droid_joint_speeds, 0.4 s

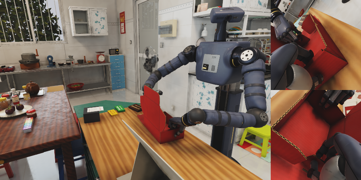R joints 45 38 -63 94 73 -53 -44, 519 -95 776, 16 -2 -99, 14 99 1, 0, tips 22 39 107, 19 52 109, 6 46 62, -10 43 56, -22 42 51. L joints 23 27 -24 90 78 -78 -83, 499 122 782, 20 -22 -95, 18 97 -19, 8, tips 16 -36 123, 24 -60 124, 6 -59 124, -10 -44 56, -22 -41 51. Torso joints 679. Base. Camera 1054 768 1299, -42 -86 -29, -89 45 -3

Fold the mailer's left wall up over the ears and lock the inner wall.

[0.00, 0.00, 0.00, 0.00, 0.00, 0.00, 0.00, 1.00, 0.000, 0.000, 0.000, 0.000, 0.000, 0.000, 0.000, 0.000, 0.000, 0.000, 0.000, 0.000, 0.000, 0.000, 0.000, 0.10, -0.01, -0.27, 0.28, -0.66, -0.07, 0.55, 1.00, 0.000, 0.000, 0.000, 0.000, 0.000, 0.000, 0.000, 0.000, 0.000, 0.000, 0.000, 0.000, 0.000, 0.000, 0.000, 0.000, 0.000, 0.000, 0.000]
